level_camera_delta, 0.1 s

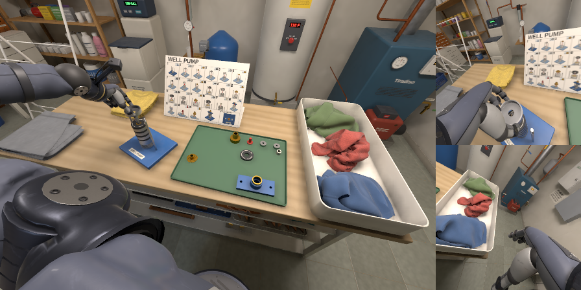R 537 312 107, 0 100 0, 59 0 81, 96, tips 15 -12 123, 21 106 124, 4 106 125, -13 107 122, -28 104 102. L -316 370 525, 33 93 16, 43 0 -90, 34, tips 15 -13 124, 15 -80 125, 7 -44 63, -10 -42 56, -22 -42 51. Base. Head 36 47. Camera 586, 0 73 68, 100 0 0

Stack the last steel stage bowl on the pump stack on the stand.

R500500500 L500514501500500500485t501484498i502516498m500500500r500500501l501500500 B500500500 E500500
